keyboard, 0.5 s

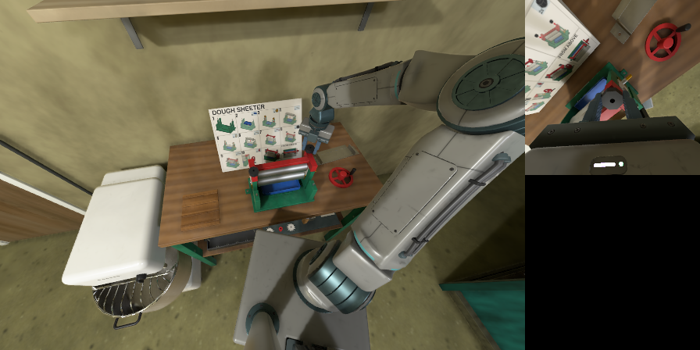R 190 525 477, 0 100 0, 89 0 -46, 36. Base. Head 11 56. Camera 734, 0 83 55, 100 0 0

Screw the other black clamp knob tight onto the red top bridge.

> e33 x4
